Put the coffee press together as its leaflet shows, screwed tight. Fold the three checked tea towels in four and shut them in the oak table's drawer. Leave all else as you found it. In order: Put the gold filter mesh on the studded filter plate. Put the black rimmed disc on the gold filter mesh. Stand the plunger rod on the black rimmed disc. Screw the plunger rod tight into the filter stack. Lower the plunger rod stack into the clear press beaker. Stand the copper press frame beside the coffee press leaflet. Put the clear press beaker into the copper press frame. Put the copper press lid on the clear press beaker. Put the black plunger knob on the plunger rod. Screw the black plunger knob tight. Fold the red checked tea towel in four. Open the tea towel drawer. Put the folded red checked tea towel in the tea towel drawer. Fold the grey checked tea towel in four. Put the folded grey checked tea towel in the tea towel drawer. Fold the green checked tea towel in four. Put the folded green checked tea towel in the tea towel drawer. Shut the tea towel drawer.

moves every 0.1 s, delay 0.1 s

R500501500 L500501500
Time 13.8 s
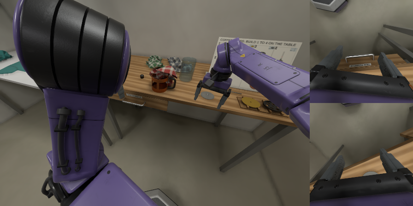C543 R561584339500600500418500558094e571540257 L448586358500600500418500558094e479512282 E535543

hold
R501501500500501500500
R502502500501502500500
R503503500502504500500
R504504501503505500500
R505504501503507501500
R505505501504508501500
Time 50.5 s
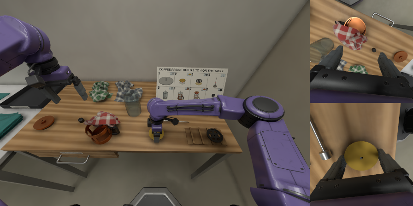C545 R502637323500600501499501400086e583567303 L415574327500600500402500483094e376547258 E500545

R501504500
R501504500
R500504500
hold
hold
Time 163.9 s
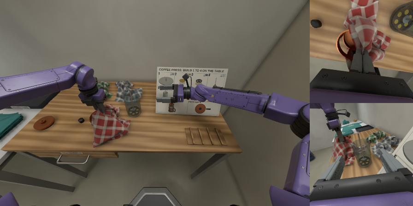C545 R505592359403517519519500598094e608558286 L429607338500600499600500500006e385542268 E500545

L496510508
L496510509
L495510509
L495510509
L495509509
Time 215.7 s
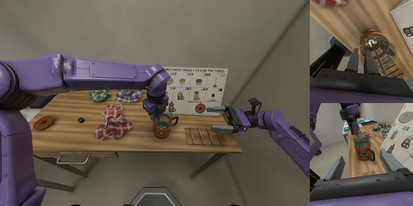C545 R561596320403517518518500598094e631598228 L501600322499600500582500558018e426529287 E500545

L500469500
L500479500
Le501494495
hold
L499501500
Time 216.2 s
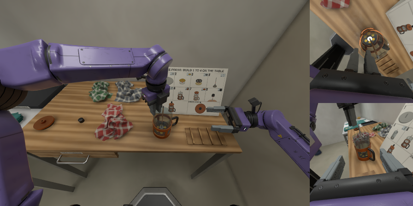C545 R561596320403517518518500598094e631598229 L501589322499600500582500557018e427525284 E500545

hold
hold
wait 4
L478498503500505499514
L456495506500511499500
L437493509500514499500
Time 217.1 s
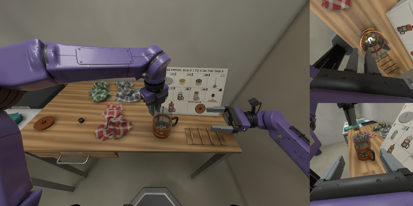C545 R561597320403517518518500598094e630598228 L497588323500600500583500555032e425525283 E500545

L432493508500515500510
L433498507500514500500
L435503506500513501500
L436508506499511501500
L434509506499511501500
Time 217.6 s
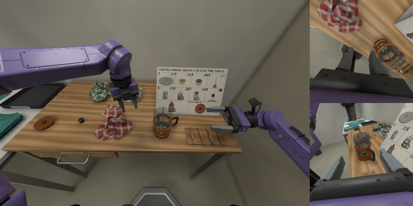C545 R561596320403517518518500598094e631598229 L469587326501600501593499537042e404528276 E500545

L434509505499511501500
L434509505500511501500
L435509505500511501500
L435509505500511501500
L434509505500511501500
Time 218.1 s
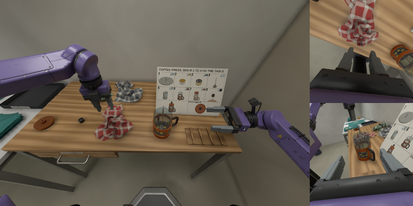C545 R561596320403517518518500598094e631598229 L441590329501600500598499521042e388535266 E500545

L434509506500511501500
L434509506500511501500
L434509506500511501500e481522482
L434509505500511501500e481526485
L434509505500511501500e483527488
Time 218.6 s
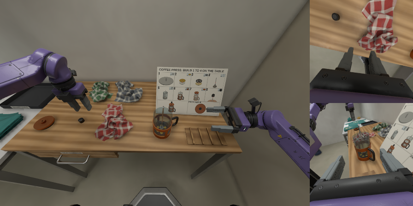C545 R561596320403517518518500598094e631598229 L413594331501600500600499505042e378543256 E500545

L434509505500511501500e486525491
L434510506500511501500e489522493
L437513506499511501500e493516496
L439516506499511501500e495512498
L442518506500512501500
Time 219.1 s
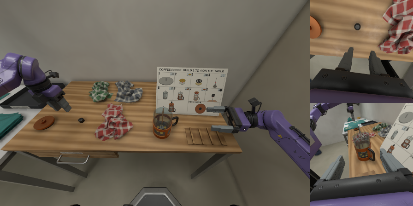C545 R561596320403518518518500598094e631598229 L386598334501600500599499488042e372554252 E500545

L442519507500512501500
L442519507500512501500
L442519507500512501500
L443518507501512501500
L443518507501512501500
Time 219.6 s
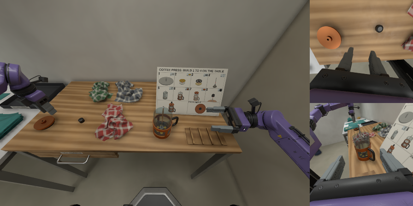C545 R561597320403518518518500598094e631598228 L361606337501600499596499471042e371557253 E500545

L442518507500512501500
L442519507500512501500
L442519507500512501500
L446518507501512501500
L462512505501509501500
